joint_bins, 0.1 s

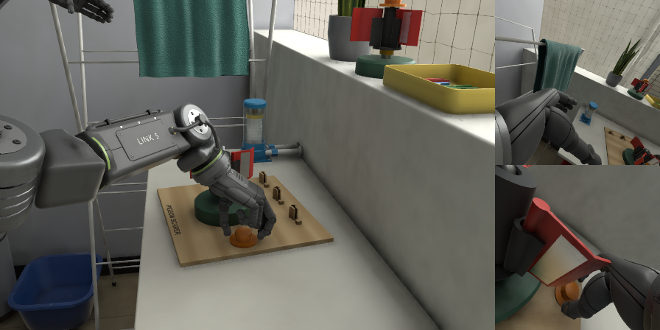R joints 55 45 -68 90 31 -72 71, 602 -266 881, 0 0 -100, 92 -40 0, 44, tips 13 11 104, 20 68 106, 5 67 105, -8 34 55, -18 33 50. L joints -11 71 40 138 79 -61 91, 431 265 1209, 36 -78 -51, -90 -44 5, 81, tips 13 10 103, 18 -89 104, 3 -89 105, -11 -90 102, -24 -88 86. Torso joints 758. Base. Camera 354 -866 1257, 36 86 -37, 92 -38 1

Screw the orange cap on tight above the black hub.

128 128 128 128 128 128 128 112 128 129 128 128 127 128 128 127 128 128 128 128 128 128 128 128 128 128 128 128 128 128 255 128 128 128 128 128 128 128 128 128 128 128 128 128 128 128 128 128 128 128
